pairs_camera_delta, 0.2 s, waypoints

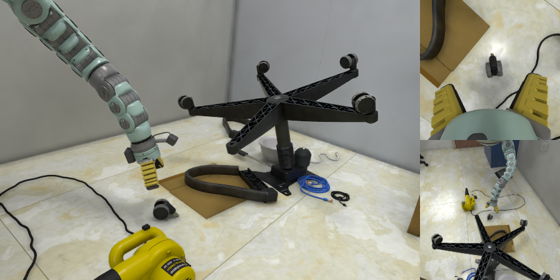R -154 108 892, 27 89 36, 4 36 -93, 87. Camera 552, 6 -93 -35

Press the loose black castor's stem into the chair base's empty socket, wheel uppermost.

position x=-1 y=+20 z=+8
